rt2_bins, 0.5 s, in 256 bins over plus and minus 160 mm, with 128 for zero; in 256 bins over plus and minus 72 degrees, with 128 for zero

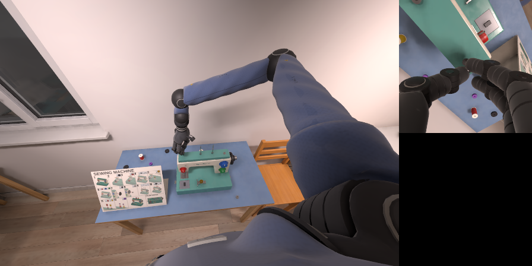R 663 -107 1065, -1 9 -100, -58 81 8, 0, tips 0 -6 174, 15 10 175, -15 20 178. Base. Head -20 45. Camera 134 -34 1745, 66 -24 -71, -34 -94 0

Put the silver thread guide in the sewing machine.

0 128 129 120 128 128 128 255 128 128 128 128 128 128 128 128 128 128 128 128 128 128
